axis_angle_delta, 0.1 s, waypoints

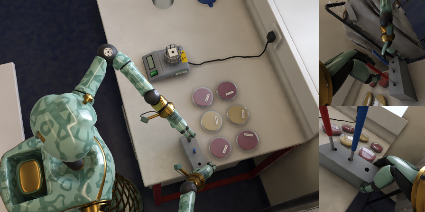R 467 -58 46, -3 34 -94, 99 13 1, 54, tips 13 6 105, 18 73 105, 4 73 105. L 433 60 165, 32 -28 -90, -49 77 -41, 30, tips 13 -18 104, 18 -60 105, 3 -61 105. Camera 239 -284 1421, 10 35 -93, 96 -27 0

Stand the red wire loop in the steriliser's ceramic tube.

right position: 0.0 0.0 0.0; rotation: 0.04 -0.20 0.98 0.5; gripper: 3.9; thumb: 0.0 1.1 0.0; index: 0.0 -0.7 0.0; middle: 0.0 -0.3 0.0
left position: 0.0 0.0 0.0; gripper: 1.1; thumb: 0.1 -1.3 -0.3; index: 0.1 0.7 -0.1; middle: 0.0 0.7 -0.2
